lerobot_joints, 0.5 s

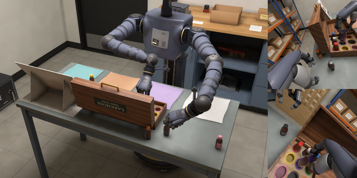R joints 87 -2 -95 92 -130 82 -92, 501 146 934, 0 0 -100, 99 17 0, 12, tips 15 32 124, 24 59 125, 6 59 125, -10 43 56, -22 42 51. L joints 90 44 -105 35 144 -82 -66, 617 389 946, -26 -18 -95, -57 82 0, 36, tips 15 -21 124, 23 -72 125, 7 -73 126, -10 -40 66, -21 -39 60. Torso joints 674. Base. Camera 1613 859 1885, -67 -49 -56, -58 82 -1
{"right_j1.pos": 87.2, "right_j2.pos": -1.6, "right_j3.pos": -95.1, "right_j4.pos": 91.6, "right_j5.pos": -130.0, "right_j6.pos": 82.3, "right_j7.pos": -92.1, "right_grip.pos": 13, "right_thumb_x.pos": 15.1, "right_thumb_y.pos": 32.2, "right_thumb_z.pos": 124.5, "right_index_x.pos": 23.5, "right_index_y.pos": 59.4, "right_index_z.pos": 125.4, "right_middle_x.pos": 5.9, "right_middle_y.pos": 59.4, "right_middle_z.pos": 125.4, "right_ring_x.pos": -10.1, "right_ring_y.pos": 43.2, "right_ring_z.pos": 55.6, "right_little_x.pos": -22.2, "right_little_y.pos": 42.0, "right_little_z.pos": 50.8, "left_j1.pos": 90.1, "left_j2.pos": 44.2, "left_j3.pos": -105.4, "left_j4.pos": 34.6, "left_j5.pos": 143.7, "left_j6.pos": -82.2, "left_j7.pos": -65.6, "left_grip.pos": 37, "left_thumb_x.pos": 14.6, "left_thumb_y.pos": -21.4, "left_thumb_z.pos": 124.4, "left_index_x.pos": 23.5, "left_index_y.pos": -72.1, "left_index_z.pos": 125.4, "left_middle_x.pos": 6.7, "left_middle_y.pos": -72.6, "left_middle_z.pos": 125.7, "left_ring_x.pos": -9.9, "left_ring_y.pos": -40.2, "left_ring_z.pos": 66.1, "left_little_x.pos": -21.2, "left_little_y.pos": -39.4, "left_little_z.pos": 59.7, "t1.pos": 673.9, "forward.pos": 0.0, "left.pos": 0.0, "turn_left.pos": 0.0}

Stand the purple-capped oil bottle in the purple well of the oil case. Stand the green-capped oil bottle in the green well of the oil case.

{"right_j1.pos": 84.7, "right_j2.pos": -1.9, "right_j3.pos": -95.9, "right_j4.pos": 91.1, "right_j5.pos": -132.5, "right_j6.pos": 81.8, "right_j7.pos": -91.6, "right_grip.pos": 0, "right_thumb_x.pos": 16.2, "right_thumb_y.pos": 49.3, "right_thumb_z.pos": 119.2, "right_index_x.pos": 21.7, "right_index_y.pos": 49.5, "right_index_z.pos": 121.7, "right_middle_x.pos": 5.8, "right_middle_y.pos": 52.4, "right_middle_z.pos": 122.4, "right_ring_x.pos": -10.2, "right_ring_y.pos": 43.4, "right_ring_z.pos": 55.5, "right_little_x.pos": -21.6, "right_little_y.pos": 41.6, "right_little_z.pos": 50.8, "left_j1.pos": 90.0, "left_j2.pos": 44.2, "left_j3.pos": -105.4, "left_j4.pos": 34.5, "left_j5.pos": 143.7, "left_j6.pos": -82.2, "left_j7.pos": -65.7, "left_grip.pos": 38, "left_thumb_x.pos": 14.8, "left_thumb_y.pos": -20.8, "left_thumb_z.pos": 124.4, "left_index_x.pos": 23.5, "left_index_y.pos": -72.1, "left_index_z.pos": 125.4, "left_middle_x.pos": 6.8, "left_middle_y.pos": -72.8, "left_middle_z.pos": 125.7, "left_ring_x.pos": -10.0, "left_ring_y.pos": -40.2, "left_ring_z.pos": 65.7, "left_little_x.pos": -21.7, "left_little_y.pos": -39.3, "left_little_z.pos": 59.0, "t1.pos": 674.6, "forward.pos": 0.0, "left.pos": 0.0, "turn_left.pos": 0.0}
